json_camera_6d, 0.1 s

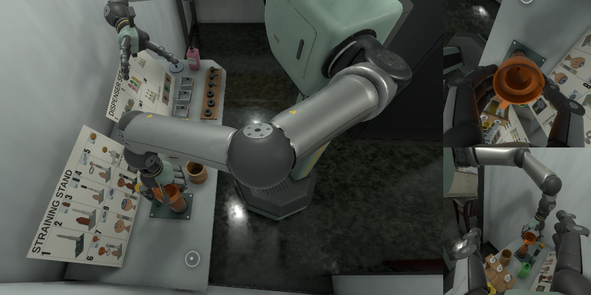R -205 -240 704, 54 78 -32, -79 34 -51, 126, tips 0 -75 145, 23 74 147, 0 74 147, -23 74 147. L -173 128 775, 7 49 87, -93 34 -12, 78, tips 0 51 145, 23 -41 146, 0 -45 147, -23 -41 147. Base. Camera 1794, -6 -47 -88
{"right": {"position": [-0.205, -0.240, 0.704], "rotation": [0.285, -0.526, -0.801, -0.790, 0.345, -0.507], "gripper": 0.126, "thumb": [0.000, -0.075, 0.145], "index": [0.023, 0.074, 0.147], "middle": [0.000, 0.074, 0.147], "ring": [-0.023, 0.074, 0.147]}, "left": {"position": [-0.173, 0.128, 0.775], "rotation": [0.356, 0.800, -0.483, -0.932, 0.342, -0.121], "gripper": 0.078, "thumb": [0.000, 0.051, 0.145], "index": [0.023, -0.041, 0.146], "middle": [0.000, -0.045, 0.147], "ring": [-0.023, -0.041, 0.147]}, "base": [0.000, 0.000, 0.000]}

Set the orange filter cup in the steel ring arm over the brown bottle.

{"right": {"position": [-0.205, -0.241, 0.704], "rotation": [0.285, -0.527, -0.800, -0.790, 0.344, -0.508], "gripper": 0.126, "thumb": [0.000, -0.075, 0.145], "index": [0.023, 0.074, 0.147], "middle": [0.000, 0.074, 0.147], "ring": [-0.023, 0.074, 0.147]}, "left": {"position": [-0.173, 0.120, 0.780], "rotation": [0.346, 0.809, -0.475, -0.936, 0.336, -0.110], "gripper": 0.064, "thumb": [0.000, 0.024, 0.142], "index": [0.023, -0.033, 0.146], "middle": [0.000, -0.029, 0.145], "ring": [-0.023, -0.033, 0.146]}, "base": [0.000, 0.000, 0.000]}
